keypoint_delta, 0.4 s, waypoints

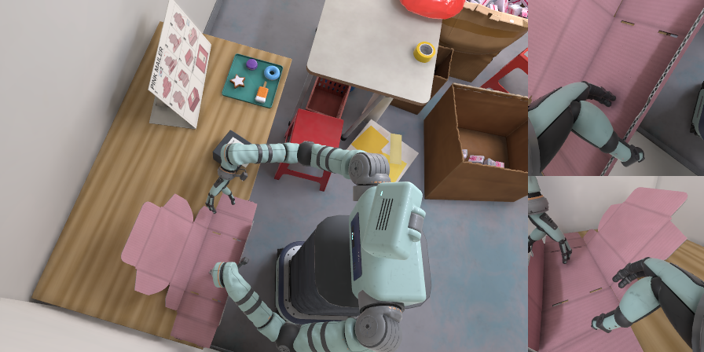R -24 1491 436, 30 77 -57, -91 5 -42, 60, tips 13 3 105, 18 76 105, 3 76 105. L -2 1542 182, 40 88 -26, 75 -48 -45, 81, tips 13 6 102, 18 -89 104, 3 -89 105. Base. Camera 2380, 8 93 35, 100 -8 0

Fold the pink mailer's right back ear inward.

R448518520511487497522494497t500500500i499500500m500501500 L506508496494508504491500508t500500500i500499500m501475492 B500500500
